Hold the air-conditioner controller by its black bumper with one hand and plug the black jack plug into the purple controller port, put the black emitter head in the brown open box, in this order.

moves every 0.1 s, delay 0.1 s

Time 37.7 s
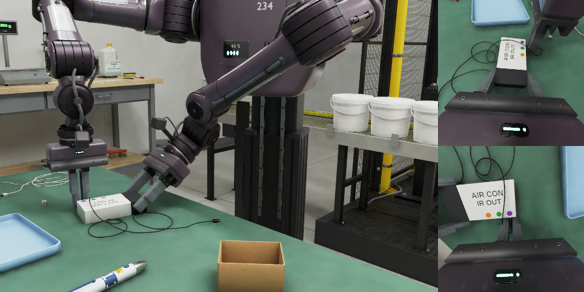C513 R433582458500600500414500448007e406477516 L458582458434564460448500585064e544496429

R504499495 L500501507501505499500
R504498494498499499500 L500501509501506499500
R505498492 L500502510501507498500
R506498491498499499500
R506498491497499499500 L499502510502507499500
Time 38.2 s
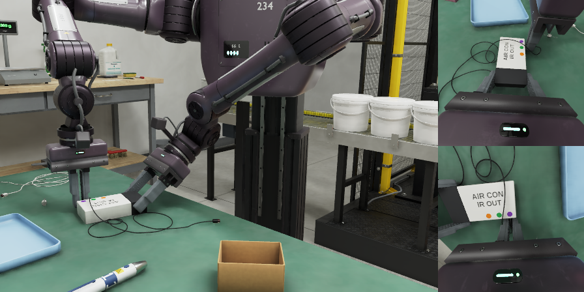C513 R433582457500600500415500448007e406477515 L458582459434564460449501586064e544495429

hold
R504498494498499499500
hold
hold
R503499496498500499500 L500501507502503500500
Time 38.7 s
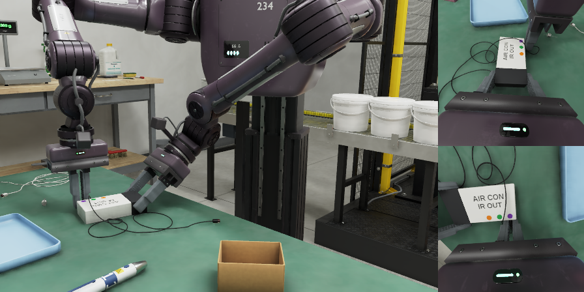C513 R434582456500600500415500447007e407477515 L458582459434564461450501586064e544495429

R502499499499501500500 L500500504501501500500
R501499502500502501500 L500499501501500501500
R500499503 L501498498501499501500
R500499504501501500500
R500500503 L501499498500499501500
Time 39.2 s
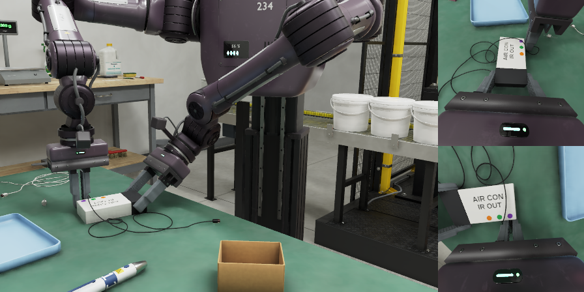C513 R433582457500600500414500449007e406477516 L458582459434564461449500586064e544495428

hold
hold
R501500502
R501500501500500500517 L501499499500499500518
L501499500
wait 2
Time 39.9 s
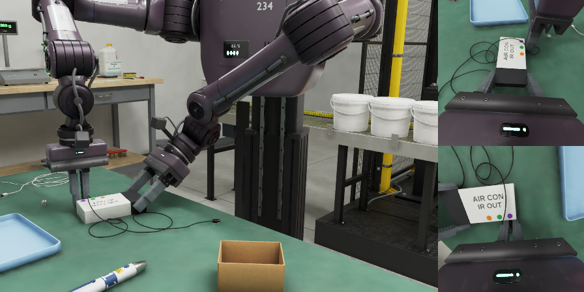C513 R433582457500600500414500449024e406477516 L458582458434564461449500586079e544496428

hold
hold
hold
hold
R501487502 L507487503
R500474503 L514475506500501500497e516499492
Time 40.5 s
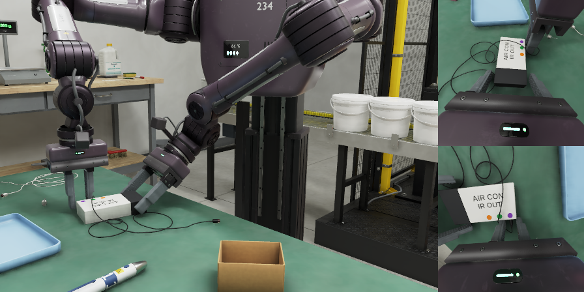C513 R433579457500600500414500449024e406476516 L460578459434564461449500586082e546496428

R500464504 L523470504501501498500e524501489
R500459505 L531472499502502494500e530502488
R499461505500500501500 L536484492505506484489e531497488
R499466504 L539496486508510475480e528488490
R499474503 L543502480510511471500e528482490
